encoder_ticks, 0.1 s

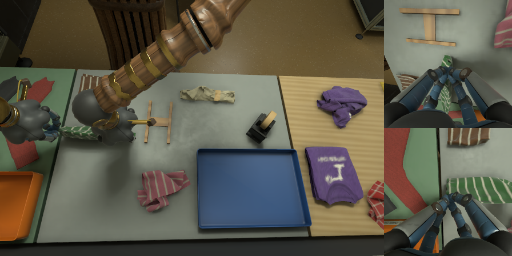R joints 35 86 -121 93 94 -65 12, 630 -171 112, -18 1 -98, 70 71 -12, 0, tips 0 -7 182, 12 -1 180, -2 11 180, -11 1 181. L joints 25 85 -120 89 95 -65 -71, 630 79 111, -18 0 -98, 68 72 -13, 0, tips 0 8 180, 9 -1 182, 1 -11 180, -12 1 180. Torso joints 479. Base. Camera 890 266 800, -37 7 -93, 1 100 7
2442,3028,676,3106,3114,1314,2181,0,0,-7,182,12,-1,180,-2,11,180,-11,1,181,2327,3019,686,3063,3135,1313,1237,0,0,8,180,9,-1,182,1,-11,180,-12,1,180,479,0,0,2048

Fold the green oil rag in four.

2415,3004,682,3027,3155,1288,2121,0,0,26,162,-25,0,152,0,-27,152,28,0,151,2305,2991,697,2980,3172,1283,1171,0,0,-19,161,-31,0,151,0,25,152,25,0,153,478,0,0,2048
